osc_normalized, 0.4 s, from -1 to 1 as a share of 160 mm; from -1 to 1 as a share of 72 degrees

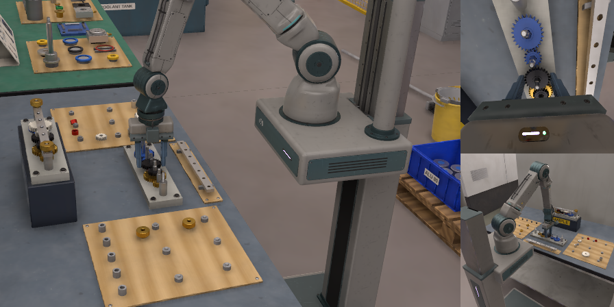R 483 -42 40, 0 0 -100, -100 7 0, 53. Base. Camera 768 1485 870, -28 -84 -46, -96 29 5

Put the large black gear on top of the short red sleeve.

[0.001, 0.000, -0.004, 0.000, 0.000, 0.000, -0.22, 0.000, 0.000, 0.000]
